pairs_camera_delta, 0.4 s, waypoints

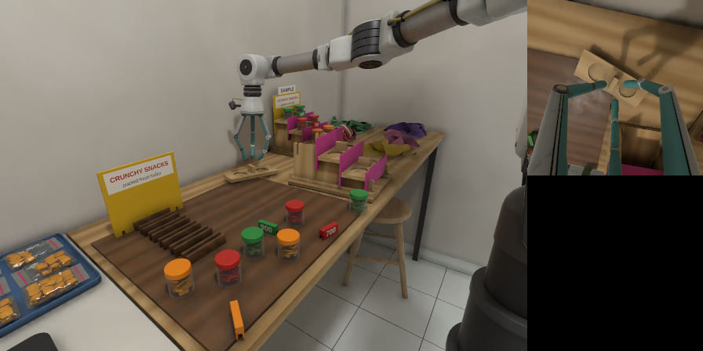R -40 -68 980, -2 95 32, 86 -15 49, 38, tips 0 -25 200, 22 12 199, -22 13 199. Base. Camera 370, -6 -93 -36

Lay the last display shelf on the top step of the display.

position x=+1 y=+19 z=+7 rotation rx=+0.2 ry=+0.0 rz=+0.1 index index_x=+0 index_y=+1 index_z=+1 middle middle_x=+0 middle_y=+0 middle_z=+0 | base forward=+0 left=+0 turn_left=+0.0
